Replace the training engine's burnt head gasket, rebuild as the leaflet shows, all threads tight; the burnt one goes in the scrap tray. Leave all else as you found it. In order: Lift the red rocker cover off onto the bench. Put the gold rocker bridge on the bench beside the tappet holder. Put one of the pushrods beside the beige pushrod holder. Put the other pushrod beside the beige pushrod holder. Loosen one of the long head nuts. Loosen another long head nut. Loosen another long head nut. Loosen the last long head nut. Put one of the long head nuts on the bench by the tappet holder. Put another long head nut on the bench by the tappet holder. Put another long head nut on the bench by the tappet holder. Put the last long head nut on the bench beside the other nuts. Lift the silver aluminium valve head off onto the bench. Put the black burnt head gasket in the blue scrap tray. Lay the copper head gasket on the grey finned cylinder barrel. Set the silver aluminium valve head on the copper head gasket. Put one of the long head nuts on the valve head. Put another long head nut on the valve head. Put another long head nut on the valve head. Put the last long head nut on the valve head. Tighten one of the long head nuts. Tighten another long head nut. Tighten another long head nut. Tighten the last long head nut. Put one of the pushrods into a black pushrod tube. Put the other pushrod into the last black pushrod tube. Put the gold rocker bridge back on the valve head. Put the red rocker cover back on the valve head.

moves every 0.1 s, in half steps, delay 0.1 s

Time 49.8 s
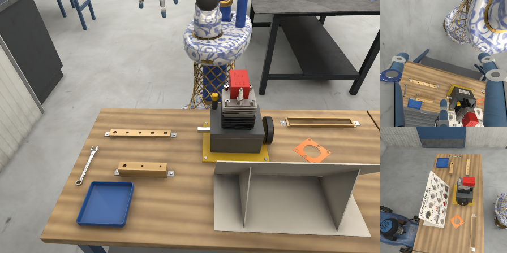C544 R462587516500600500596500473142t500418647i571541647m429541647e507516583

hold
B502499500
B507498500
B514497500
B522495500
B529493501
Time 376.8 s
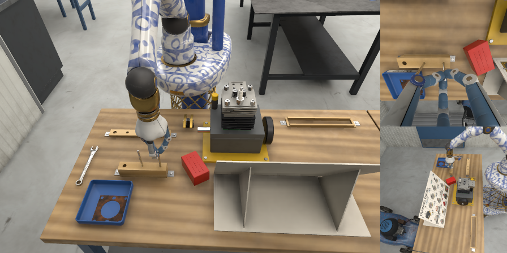C544 R462647380500600500584500445000t500495645i508503646m492503646e469541449

Rt500508495i485494491m515494491
R503498499t500518488i474487479m527488479
Rt500500503i497500502m503501502
R503496499t500489503i506505502m494506502
Rt500488502i507506501m493507501
Rm495506499
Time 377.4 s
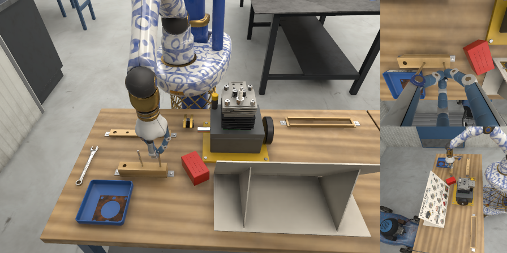C544 R463647380500600500584500445009t500488647i511506647m488505647e469541449

Rt500495500
hold
hold
hold
hold
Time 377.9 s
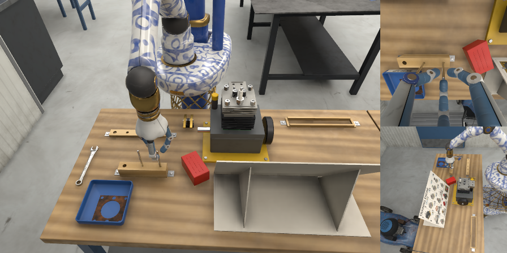C544 R463647380500600500584500445018t500483647i515508647m485509647e469541449

R500490500
R500478500
R499464502
R499460502
R499480502500502500500
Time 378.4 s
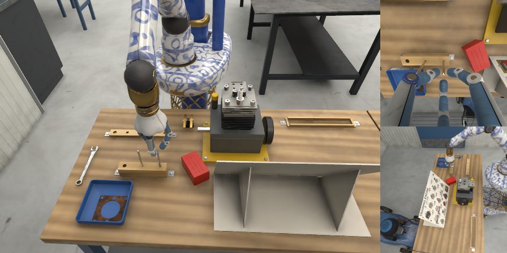C544 R462642380500600500584500445018t500483647i515508647m485509647e469539451

R499504502
R498512499
hold
hold
hold
R500506500
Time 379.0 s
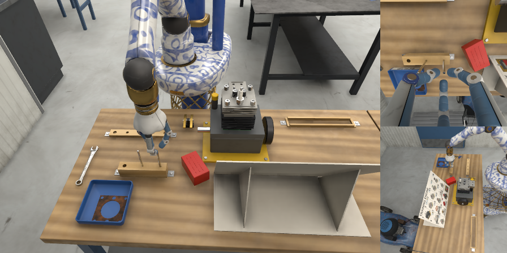C544 R462641380500600500583500444018t500483647i515508647m485509647e469539451

R500512500
R500520500
R500524500501498498500
R500522500
R500516500
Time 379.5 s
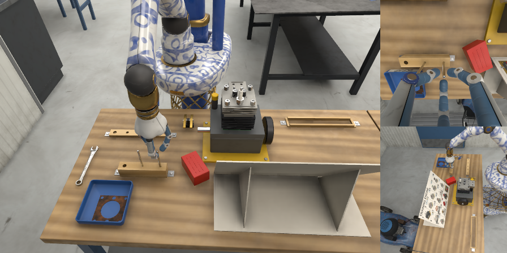C544 R462646380501600500584500445018t500483647i515508647m485509647e469540450

hold
hold
R500500500
Rt500505500i495497500m504497500
hold
Rt500506500i494497499m505497500
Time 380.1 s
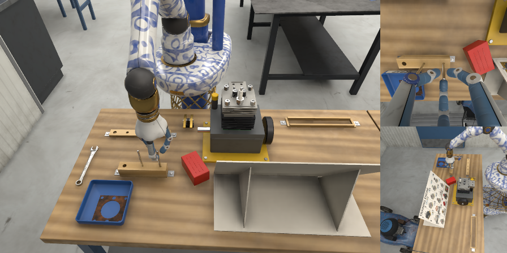C544 R462648380501600500584500445014t500485647i513507647m486508647e469541449

Rt500506500i494497499m505498500
Rt500505500i495497500m505498500
Rt500506500i495497500m505497500
Rt500503498i496498497m504497497
Rt500507495i490494493m510494493
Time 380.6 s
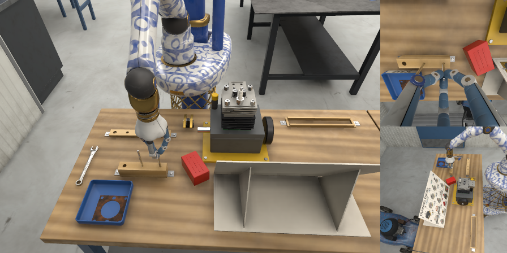C544 R462647380501600500584500445002t500492648i508505648m491505648e469541449

Rt500512492i484491488m516491488
Rt500513493m517491489
hold
R500492500
R500482500
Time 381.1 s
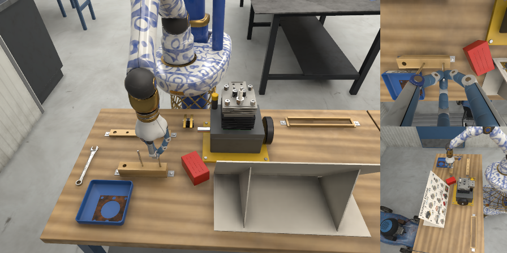C544 R462647380501600500584500445000t500493646i507504646m492505646e469541449

R500462500
R500440500
R502418501
R506408506
R521412516502500501500
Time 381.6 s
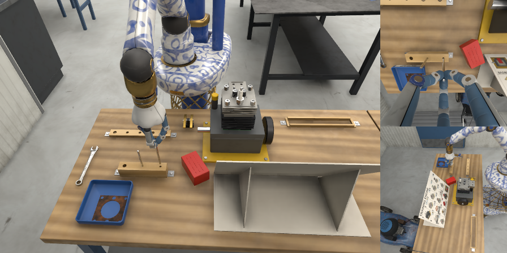C544 R463633381501600500584500445000t500493646i507504646m492505646e469537453

R543426533
R562440548
R574444558
R580444560
R582444561i484493489
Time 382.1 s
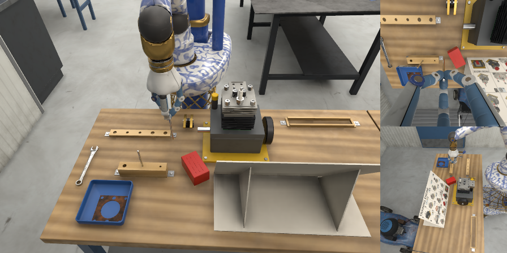C544 R476615391500600500583500445000t500493646i507504646m492505646e475526466

R581446563
R579446562
R579446562
R581446563
R581446563
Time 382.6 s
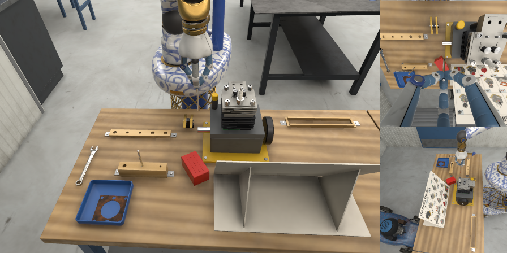C544 R499599409500600500583500445000t500493646i506504646m492505646e481518486

R582446561
R584454562
R586468566
R583484564
R574500558
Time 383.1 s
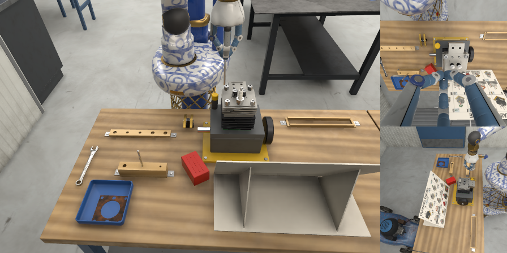C544 R519590424500600500583500445000t500493646i506504646m492505646e483516495

R559508546
R540508531
R521504516
hold
hold
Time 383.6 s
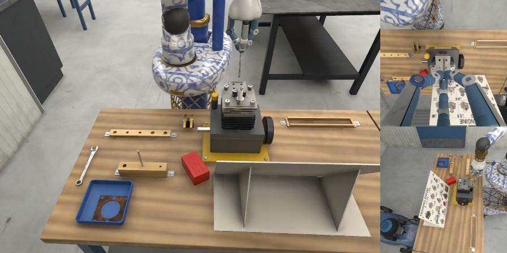C544 R530591433500600500583500445000t500493646i506504646m492505646e484515499

hold
R501500498
R503504495
R504508493
R504508491
R503506492
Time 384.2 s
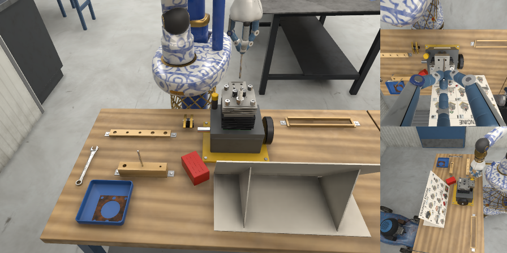C544 R531592432501600500583500445000t500493646i506504646m492505646e484516497

R504506493
R504508493
R504508493
R503508492
R503508495
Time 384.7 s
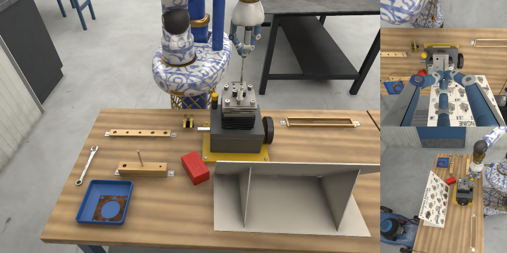C544 R531594430500600501583500445000t500493646i506504646m492505646e485516495

R501508498
R500508500i484494490
R499508502
R500508500
R500506500
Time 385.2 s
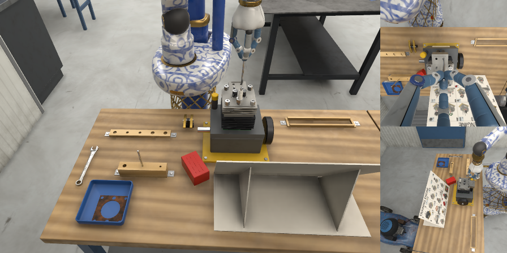C544 R532596429500600500583500445000t500493646i506504646m492505646e485516494

hold
hold
hold
R501506503
R501514503
R501524503
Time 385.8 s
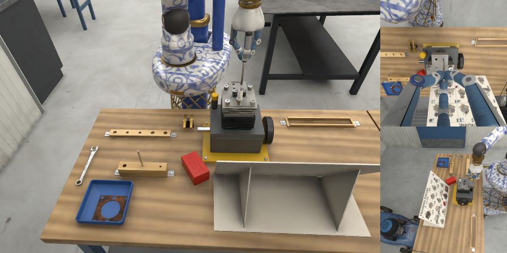C544 R532598429501600500583500445000t500493646i506504646m492505646e486516493

R502530501
R502538501
R502544501
R499550502
R499550502
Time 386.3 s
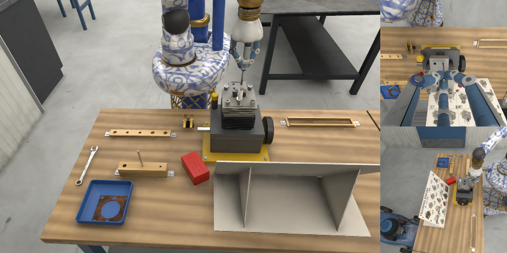C544 R532608430500600500583500445000t500493646i506504646m492505646e487517490

R500542500
R500534500
R500524500500500500500t500511494m517491489
R500516500
hold
